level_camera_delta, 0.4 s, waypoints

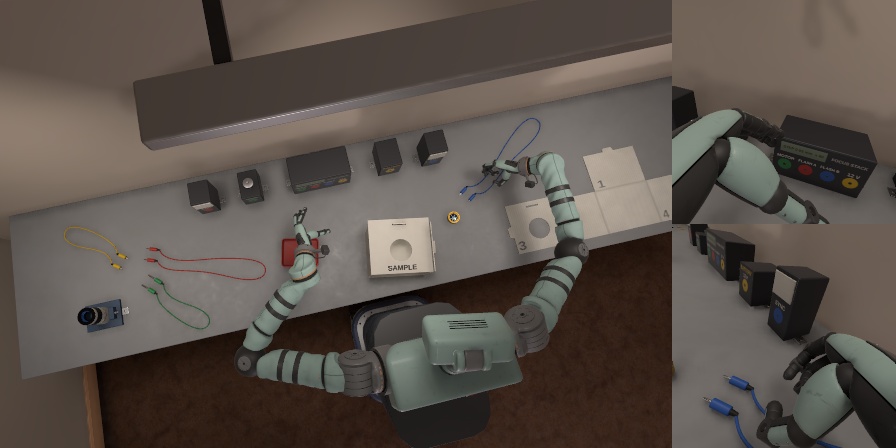R 539 1433 440, -37 85 -38, -72 0 69, 15, tips 14 20 91, 14 59 91, 5 36 62. L -59 1295 263, 52 62 59, 75 0 -67, 81, tips 13 10 103, 18 -89 104, 3 -89 105. Base. Camera 1510, 0 98 19, 100 0 0

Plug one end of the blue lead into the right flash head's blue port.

R462572457500498500501t500500500i500500500m499500500 L501500500 B500500500
